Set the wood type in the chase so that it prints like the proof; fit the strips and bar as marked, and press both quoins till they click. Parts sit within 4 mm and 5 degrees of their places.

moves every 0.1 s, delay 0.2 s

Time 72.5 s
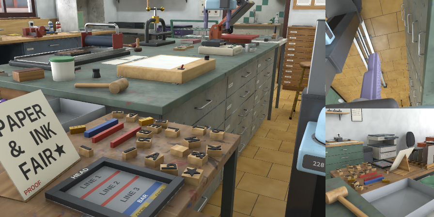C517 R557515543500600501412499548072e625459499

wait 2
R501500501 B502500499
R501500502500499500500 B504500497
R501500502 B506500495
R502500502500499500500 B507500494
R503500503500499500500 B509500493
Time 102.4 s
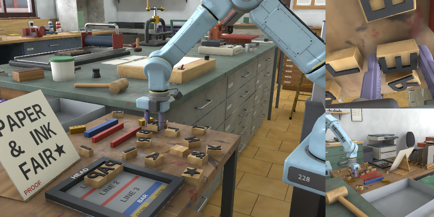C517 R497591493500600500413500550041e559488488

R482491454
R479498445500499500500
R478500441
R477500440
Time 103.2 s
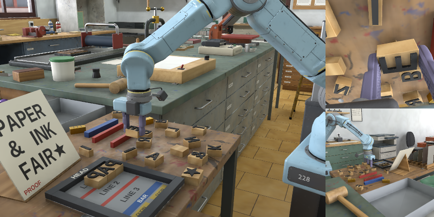C517 R482582451500600500413500549041e550493464

R477501439
R477501440500499501500
R477500442
R480501449
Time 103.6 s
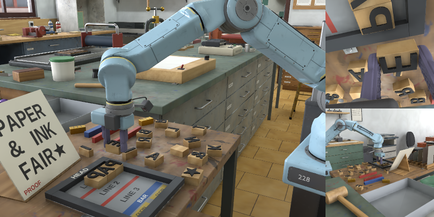C517 R473582428500600501412500548041e545502452

R483501457
R487503469
R492506479
R496506489
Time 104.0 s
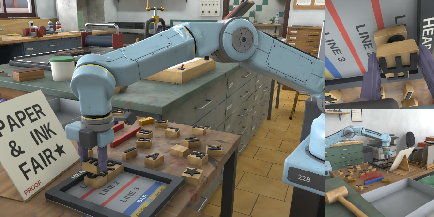C517 R465583406499600501412499547041e539519436

R498502496500499500500
hold
hold
R500500501
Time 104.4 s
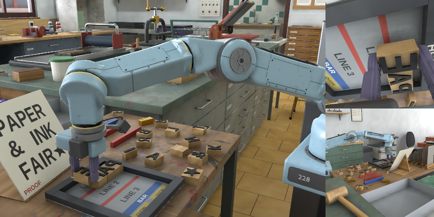C517 R463585400499600501412499547041e538527431

hold
R500501500
R500506500
R501511500499501500500
R501514501
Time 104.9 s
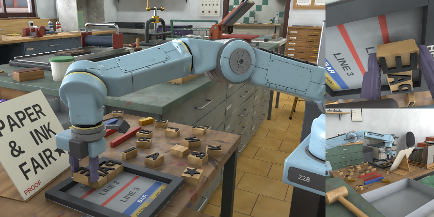C517 R463585400499600501412499547041e538527432

R501513502
R501510503
R502505503
R502502502
